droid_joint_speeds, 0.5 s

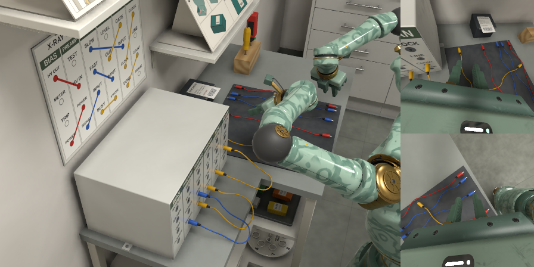R joints 143 17 -115 103 -109 124 -63, 478 -148 993, 2 -47 -88, -100 -5 0, 26. L joints 142 43 -112 127 -143 87 -115, 572 163 1027, 77 0 -64, 0 -100 -1, 26. Torso joints 191. Base. Camera -100 1101 1891, 54 -54 -65, -71 -70 0

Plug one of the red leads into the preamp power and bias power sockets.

[-0.23, -0.56, -0.31, -0.69, 0.21, 0.56, 0.37, 0.77, 0.00, 0.00, 0.00, 0.00, 0.00, 0.00, 0.00, 0.77, 0.000, 0.000, 0.000, 0.000]
